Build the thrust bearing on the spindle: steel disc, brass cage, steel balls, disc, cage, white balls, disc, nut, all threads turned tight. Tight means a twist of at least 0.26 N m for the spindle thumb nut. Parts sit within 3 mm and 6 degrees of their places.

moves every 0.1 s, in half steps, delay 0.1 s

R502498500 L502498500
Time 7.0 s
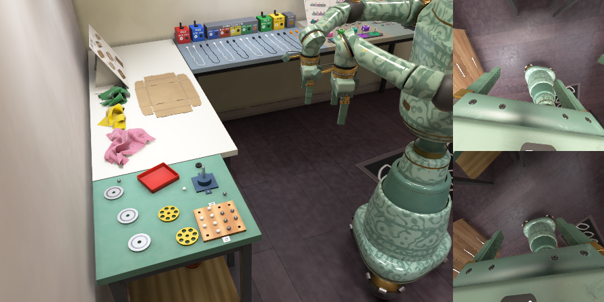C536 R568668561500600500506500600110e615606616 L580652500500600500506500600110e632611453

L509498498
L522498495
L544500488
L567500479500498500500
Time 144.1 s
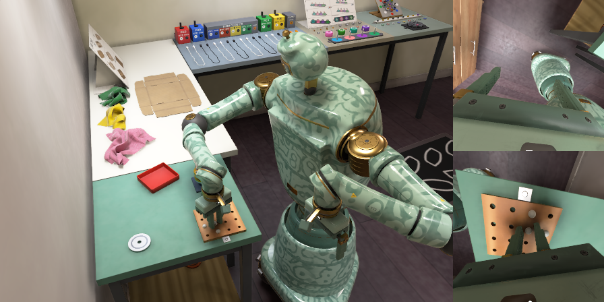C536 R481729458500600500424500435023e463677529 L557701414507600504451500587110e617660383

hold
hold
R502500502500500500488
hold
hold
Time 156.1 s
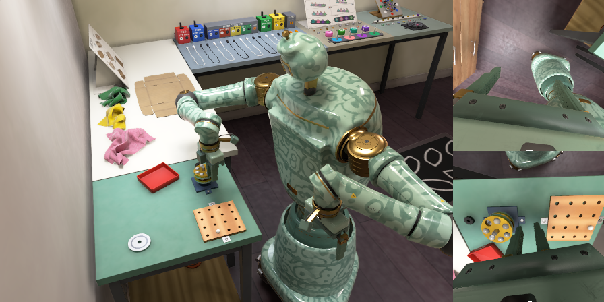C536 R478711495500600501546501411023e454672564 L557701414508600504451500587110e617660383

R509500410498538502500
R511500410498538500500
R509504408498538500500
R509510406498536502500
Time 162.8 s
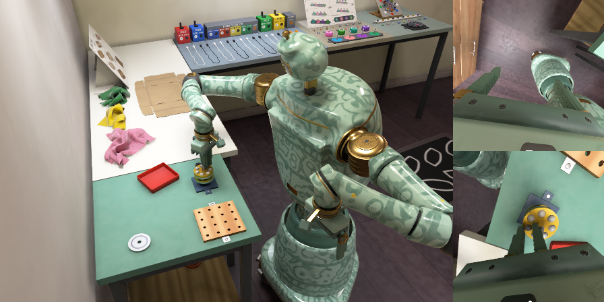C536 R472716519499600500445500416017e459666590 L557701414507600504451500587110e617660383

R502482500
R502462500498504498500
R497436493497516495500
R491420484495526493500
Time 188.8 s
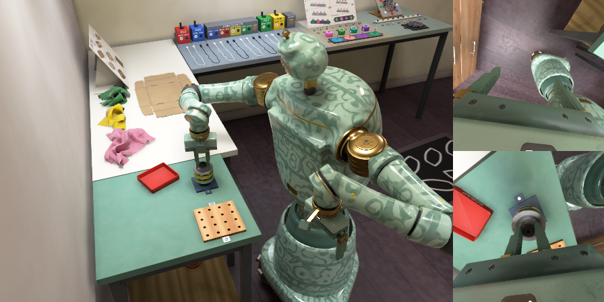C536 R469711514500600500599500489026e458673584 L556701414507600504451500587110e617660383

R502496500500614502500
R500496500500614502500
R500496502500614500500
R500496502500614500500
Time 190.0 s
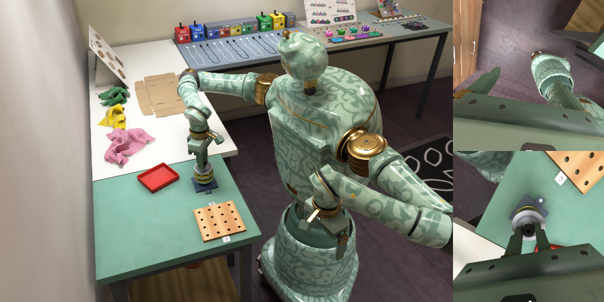C536 R469711514500600500457500410025e457658586 L556701414507600504451500587110e617660383

R500496502500568502500
R500496502502596502500
R500496502502610500500
R500494502500612500500
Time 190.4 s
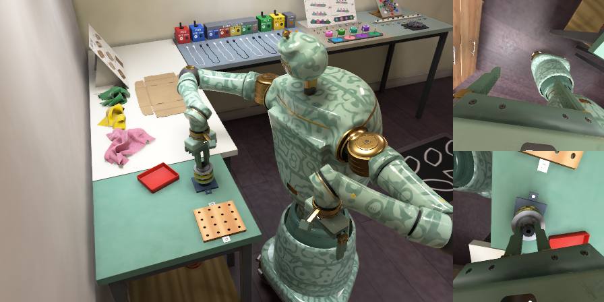C536 R469711514500600500422500437025e457655586 L556701414507600504451500587110e617660383

R500494502500614500500
R500494502500614500500
R502494502502614500500
R500494502502614500500e502478498
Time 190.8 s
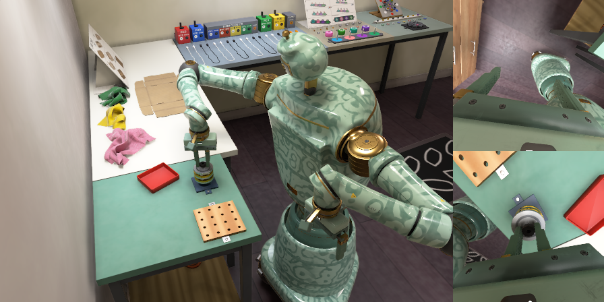C536 R469711514500600500401501514025e458650586 L556701414508600504451500587110e617660383

R500494502500612500500
R500494502500612502500
R500494502502614502500
R500494502502608500500
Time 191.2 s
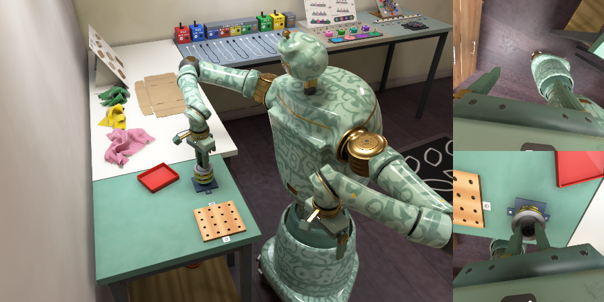C536 R469711514500600500442500582025e458646586 L557701414507600504451500587110e617660383

R500494502500580500500
R500494502500548500500
R500494502500532502500
R500494502500528502500
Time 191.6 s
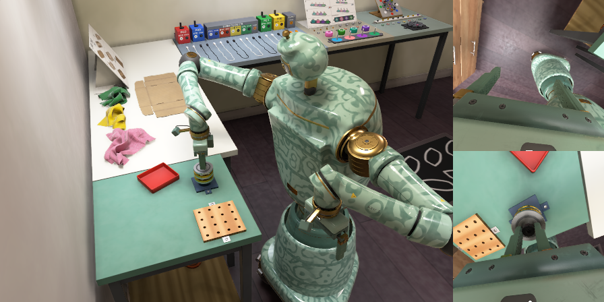C536 R469711514501600500498500600025e459642585 L556701414507600504451500587110e617660383

R500494502500526500500
R500494502500526500500
R500494502502530500500
R500494502502530502500
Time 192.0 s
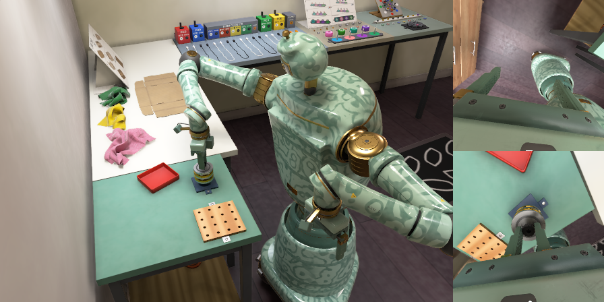C536 R469711514501600500518500598025e459640585 L556701414507600504451500587110e617660383

R500494502500520502500
hold
R500494502500500500500
hold
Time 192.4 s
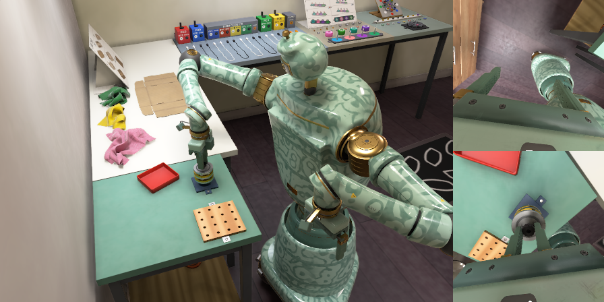C536 R469711514500600500533500594025e460639585 L556701414507600504451500587110e617660383

R502498500500500500500
hold
hold
hold
R502496502500482500509
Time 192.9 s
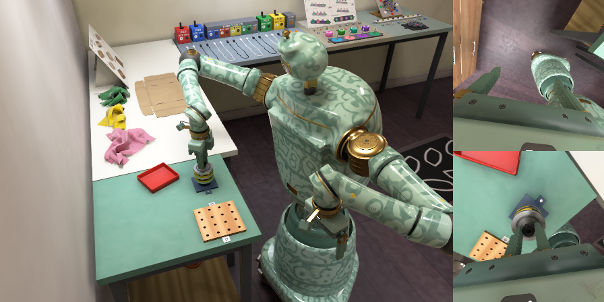C536 R469711514500600500533500594025e460639585 L556701414507600504451500587110e617660383

R502496502500464500500
R500496502500440500500
R500498500502420500500
R500500500500404500500
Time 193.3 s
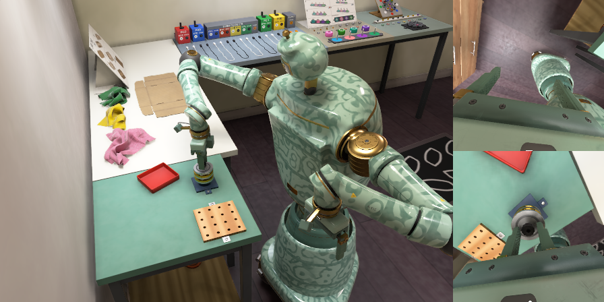C536 R469710514500600500509500600034e459641585 L557701414507600504451500587110e617660383

R502500500500394500500
R502500502500388500500
R500498500500386500500
R500500500500386500500
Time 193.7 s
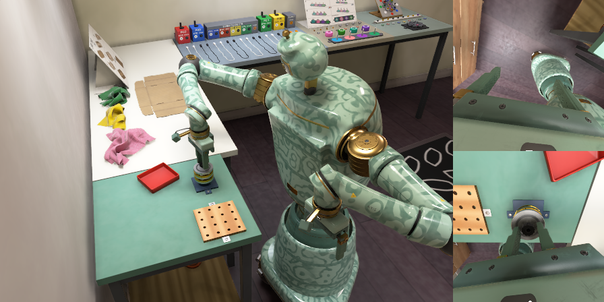C536 R469710514500600500440500580034e458645586 L557701414507600504451500587110e617660383

R500500500500386500500
R502500500500388500500
R502498500500388500500
R502498500500386500500
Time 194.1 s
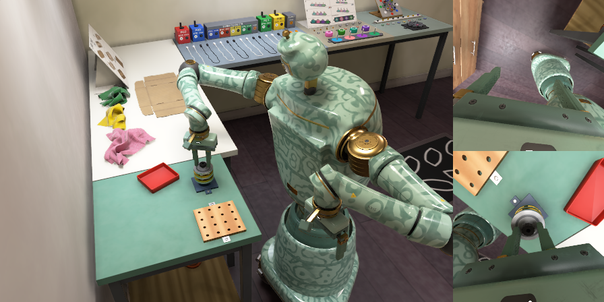C536 R469710514500600500400500500034e458652586 L556701414507600504451500587110e617660383

R500500502500386500500
R500500502500388500500
R502500500500388500500
R502500500500388500500
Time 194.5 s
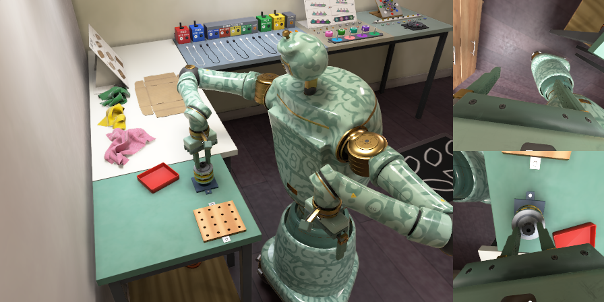C536 R469710515500600500425500434034e457656586 L556701414507600504451500587110e617660383

R502500500500386500500
R500498500500386500500
R500498500500386500500
R500498500500388500500
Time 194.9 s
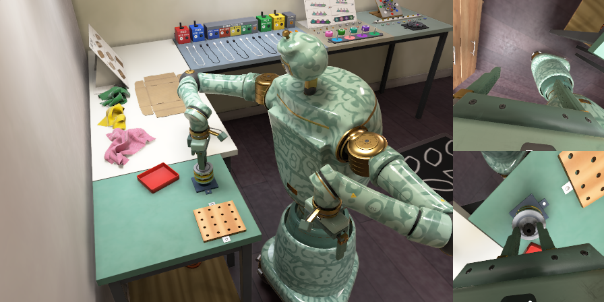C536 R469710514500600500497500400034e457661586 L556701414507600504451500587110e617660383

R502500500500388500500
R500500500500388500500
R500500500500388500500
R500500500500386500500
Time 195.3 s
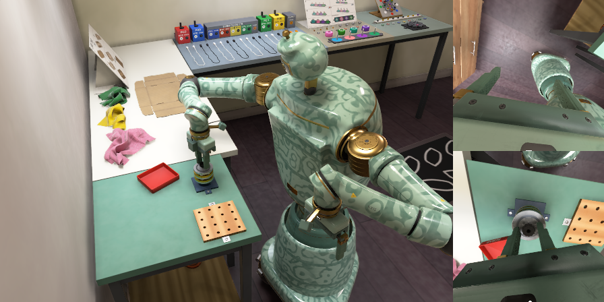C536 R469710514500600500570500429034e457667585 L557701414507600504451500587110e617660383

R502500500500388500500e503536494
R502498500500398500500
R502498500500412498500
R500500502500436500500
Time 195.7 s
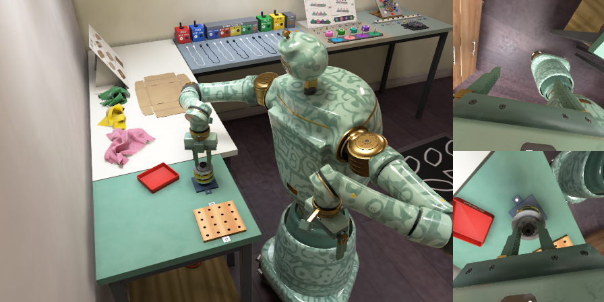C536 R469710514500600500600500508034e458674583 L556701414507600504451500587110e617660383

R500500502500458500500
R500500500500478500500
hold
hold
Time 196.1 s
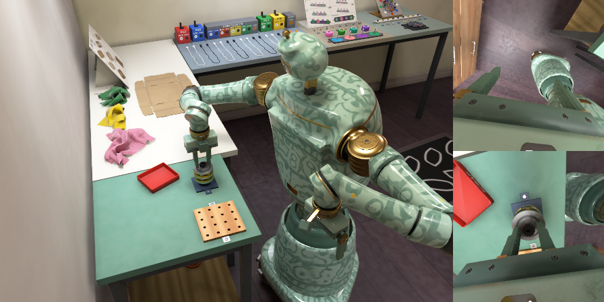C536 R469711514500600500594500534034e458676583 L557701414507600504451500587110e617660383

hold
R502500500500516500489
R502500500500534500500
R502500500500558500500
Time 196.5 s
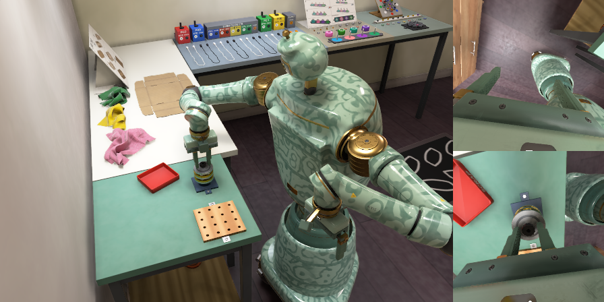C536 R469711514500600500595500531026e458676583 L557701414507600504451500587110e617660383

R502500502500580500500
R502500502500598500497e499478508
R502498502500608500500
R502498502500614500500
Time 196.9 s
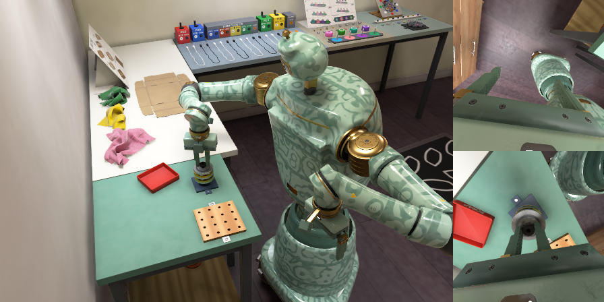C536 R469711514500600500595500468025e458670584 L557701414507600504451500587110e617660383

R502498502500614500500
R502498502500614500500
R502498502502614500500
R502498502502614500500
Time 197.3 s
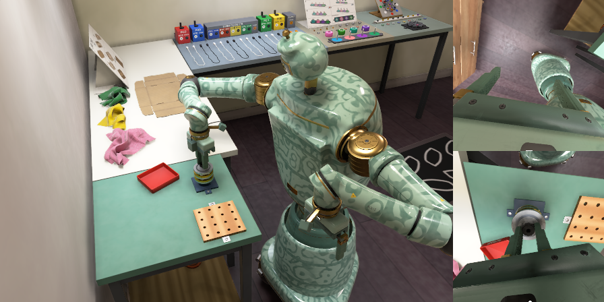C536 R469711514500600499551500414025e457665585 L556701414508600504451500587110e617660383

R502498502500612500500
R502498500500612500500
R502498500500614500500
R502498500500614500500
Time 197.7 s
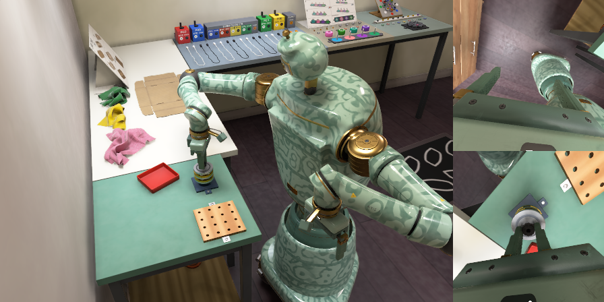C536 R469711514500600500472500404025e457659586 L556701414507600504451500587110e617660383

R502498500500614500500
R502498500500614498500
R502498500500612500500
R502498500500614500500
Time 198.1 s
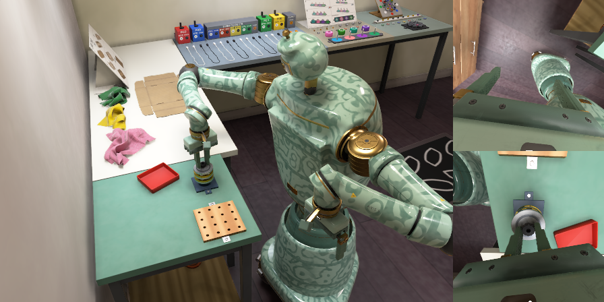C536 R469711514500600500406500465025e458652586 L556701414507600504451500587110e617660383

R502498500500614500500
R500498500500614500500
R500498500500612500500
R500498500500614500500
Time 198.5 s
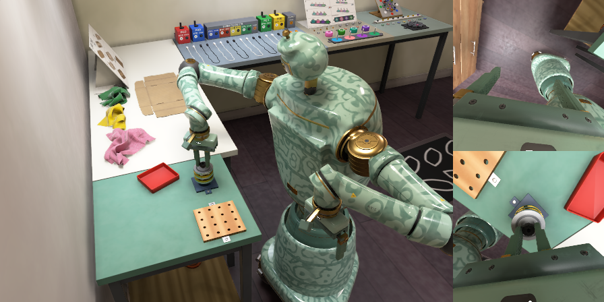C536 R469711514500600500406500535025e458648586 L556701414507600504451500587110e617660383

R500498500500614500500
R500498500500614500500e502484498
R500498500500610500500
R500496500500602500500
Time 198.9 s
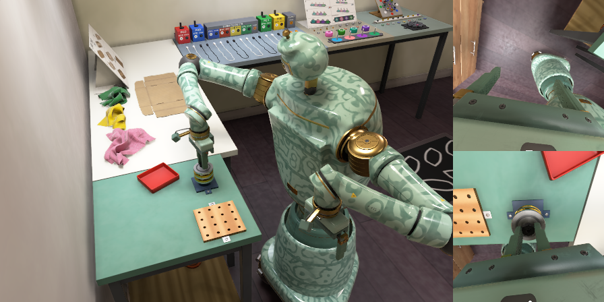C536 R469711514500600500471500596025e459643585 L557701414507600504451500587110e617660383

R500496500500588502500
R500496502500566502500
R500496502500544500500
R500496502500522500500
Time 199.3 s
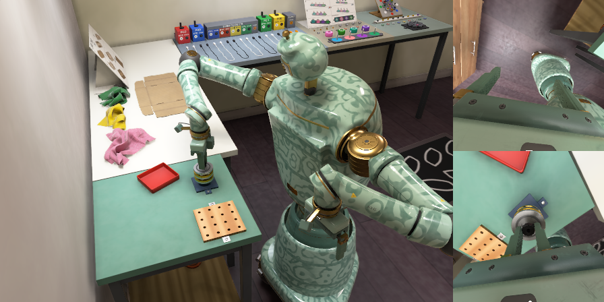C536 R469711514500600500524500597025e459640585 L557701414507600504451500587110e617660383

hold
hold
R500496502500484500509
R500496502500466500500
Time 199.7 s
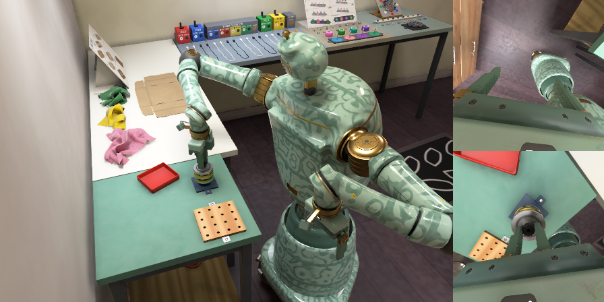C536 R469711514500600500533500594025e460639584 L557701414507600504451500587110e617660383

R500498502500440500500
R500500500500418500500
R502500500500402500500
R502500500500392500500
